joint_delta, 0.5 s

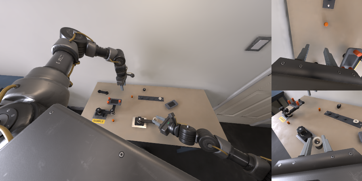R joints 42 36 -86 121 -16 -33 -126, 387 5 95, 29 76 -58, 93 -36 1, 33. L joints 95 38 -126 90 -57 4 -117, 543 352 104, 0 0 -100, -98 -21 0, 49. Torso joints 816. Head 25 52. Camera 119 32 706, 56 26 -78, 43 -90 0

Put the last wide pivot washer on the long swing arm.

R492499499491509506487494
